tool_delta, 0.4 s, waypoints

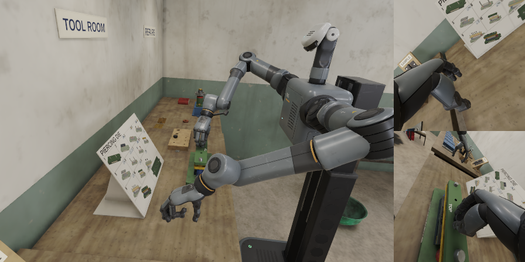R 59 494 1040, 0 100 -3, -46 -3 -89, 16, tips 17 30 123, 25 61 124, 6 64 125, -14 43 57. L -14 520 559, 0 100 0, 100 0 -6, 65, tips 17 -6 123, 27 -87 125, 6 -87 125, -13 -40 66. Base. Camera 633, 2 38 92, 100 -6 0

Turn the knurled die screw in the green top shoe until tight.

R500501500500501550485t505533486i498481492m500480490r500501499 L501500500500500500500t500500500i500500500m500499499r500500500 B500500500
